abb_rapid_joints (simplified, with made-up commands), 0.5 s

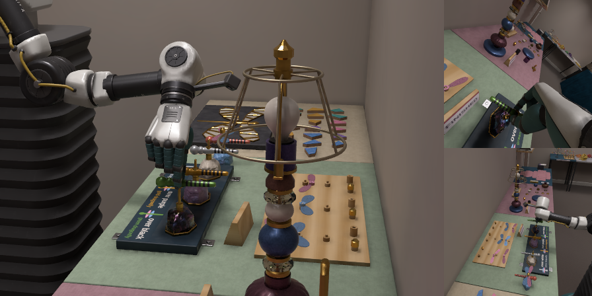R joints 23 4 75 -34 -96 83, 482 -366 114, -1 -1 -100, 2 -100 1, 2, tips 16 34 125, 16 57 126, 6 46 63, -10 43 56, -22 42 51. Torso joints 418. Base. Camera 748 -1435 526, -16 94 -30, 99 17 0
MoveAbsJ [23.2,3.7,75.4,-34.5,-95.7,83.1], v10, fine, tool0;
g_MoveTo 1.9;
Set_thumb [15.6,34.4,124.5];
Set_index [16.0,57.0,125.8];
Set_middle [6.4,45.7,62.6];
Set_ring [-10.2,42.7,56.2];
Set_little [-22.0,42.2,51.1];
Set_torso [418.1];
Set_base [0.0,0.0,0.0];

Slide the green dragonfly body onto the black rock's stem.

MoveAbsJ [22.6,3.4,71.0,-34.5,-91.6,86.1], v60, fine, tool0;
g_MoveTo 0.0;
Set_thumb [16.8,47.4,120.6];
Set_index [18.2,43.6,121.1];
Set_middle [6.4,45.6,62.4];
Set_ring [-10.5,42.2,55.7];
Set_little [-21.6,42.3,51.2];
Set_base [0.0,0.2,0.0];
